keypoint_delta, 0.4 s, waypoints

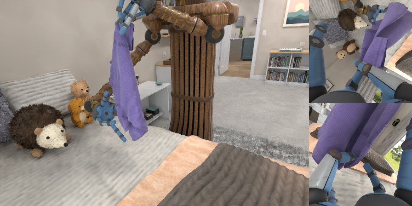R -207 395 799, 70 0 -72, -70 20 -69, 31, tips 0 -25 179, 143 0 160, 0 26 179, -146 0 158. L -142 -21 820, -67 74 1, 72 64 27, 0, tips 0 -15 171, 116 0 177, -21 9 167, -129 0 171. Base. Camera 618, -3 37 93, 100 7 0

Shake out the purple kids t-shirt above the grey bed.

R505498503490505491509499509t500506500i503500498m500492500r500500500 L500500500t500485488i500500500m520524480r499500499 B500500500
